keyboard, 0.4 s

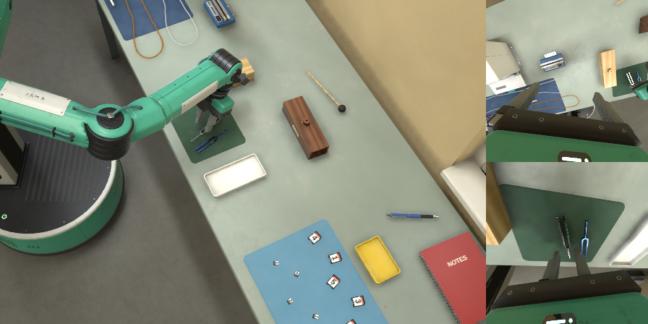R -70 1337 819, -27 93 -26, 70 1 -71, 29. L -36 1088 1187, 0 100 0, -1 0 -100, 110. Camera 1377, 3 89 46, 100 -3 0

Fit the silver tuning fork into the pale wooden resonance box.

R> d1 f9 s1
